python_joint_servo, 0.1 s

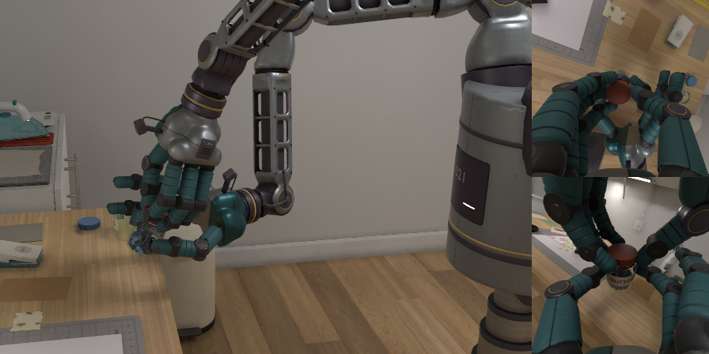R joints 17 85 -2 92 134 82 -126, 852 -45 144, 87 49 4, 44 -82 37, 57, tips 0 -44 231, 37 126 231, 0 41 234, -37 126 231. L joints -2 61 17 90 102 -31 4, 842 -40 194, 38 -9 -92, 30 -93 21, 48, tips 0 35 232, 37 -18 230, 0 -41 235, -37 -19 231. Torso joints 216. Camera 968 1413 796, -22 -91 -34, -97 23 2
right.servo_j([0.301, 1.480, -0.037, 1.612, 2.332, 1.433, -2.193])
right.gripper.move(0.057)
right.move_thumb(0.000, -0.044, 0.231)
right.move_index(0.037, 0.126, 0.231)
right.move_middle(0.000, 0.041, 0.234)
right.move_ring(-0.037, 0.126, 0.231)
left.servo_j([-0.033, 1.064, 0.292, 1.575, 1.775, -0.548, 0.065])
left.gripper.move(0.048)
left.move_thumb(0.000, 0.035, 0.232)
left.move_index(0.037, -0.018, 0.230)
left.move_middle(0.000, -0.041, 0.235)
left.move_ring(-0.037, -0.019, 0.231)
torso.move(0.216)

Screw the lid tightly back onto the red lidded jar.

right.servo_j([0.301, 1.478, -0.038, 1.613, 2.330, 1.433, -2.190])
right.gripper.move(0.042)
right.move_thumb(0.000, -0.016, 0.223)
right.move_index(0.037, 0.125, 0.232)
right.move_middle(0.000, 0.000, 0.219)
right.move_ring(-0.037, 0.125, 0.232)
left.servo_j([-0.010, 1.072, 0.323, 1.574, 1.755, -0.571, -0.208])
left.gripper.move(0.033)
left.move_thumb(0.000, 0.015, 0.225)
left.move_index(0.037, -0.017, 0.230)
left.move_middle(0.000, -0.009, 0.224)
left.move_ring(-0.037, -0.017, 0.230)
